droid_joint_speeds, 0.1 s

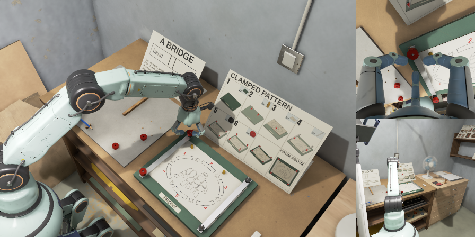R joints 23 37 65 4 68 117, 552 -241 76, 0 -1 -100, -79 -62 1, 35, tips 0 -26 132, 22 13 133, -22 13 133. Torso joints 149. Base. Camera -45 -781 1147, 44 45 -78, 72 -70 1

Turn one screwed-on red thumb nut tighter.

[0.08, -0.29, 0.52, 0.07, -0.27, -1.83, 0.75, 0.000, 0.000, 0.000, 0.000, 0.000, 0.000, 0.000, 0.000, 0.000, 0.000, 0.000, 0.000, 0.00]
